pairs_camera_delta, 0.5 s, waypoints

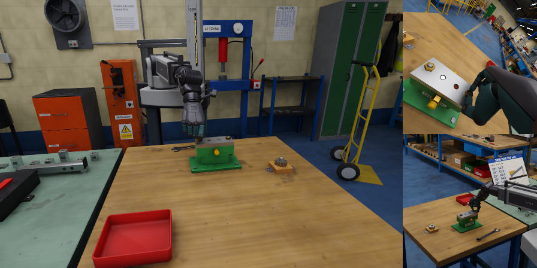R -9 25 771, 1 93 37, 10 37 -93, 0, tips 17 34 105, 19 60 102, 7 32 72, -8 28 66, -17 31 57. Base. Camera 394, -2 -93 -36

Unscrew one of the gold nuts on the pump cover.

position x=+3 y=+4 z=-1 rotation rx=-1.3 ry=-55.9 rz=-21.9 thumb thumb_x=+2 thumb_y=+6 thumb_z=-5 index index_x=+1 index_y=-4 index_z=+0 middle middle_x=+0 middle_y=+1 middle_z=-2 ring ring_x=+0 ring_y=+1 ring_z=-3 little little_x=+1 little_y=+0 little_z=+1 | base forward=+0 left=+0 turn_left=+0.0
